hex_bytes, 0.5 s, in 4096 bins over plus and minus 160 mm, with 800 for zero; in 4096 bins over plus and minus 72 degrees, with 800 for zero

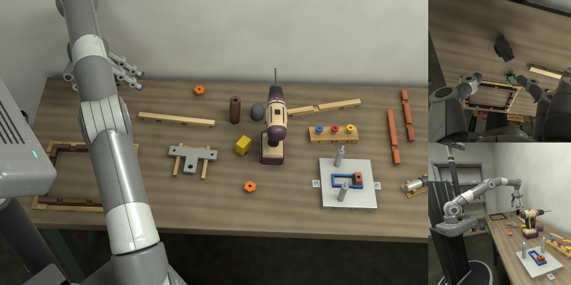R -347 1161 1009, 2 98 -17, 100 0 9, 72, tips 0 -48 176, 30 125 157, 0 46 178, -30 125 157. Base. Camera 1282, -1 82 57, 100 1 0

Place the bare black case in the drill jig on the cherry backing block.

92882E7BD8AF7FEBE386C800800800800800800800800800800800800800800800
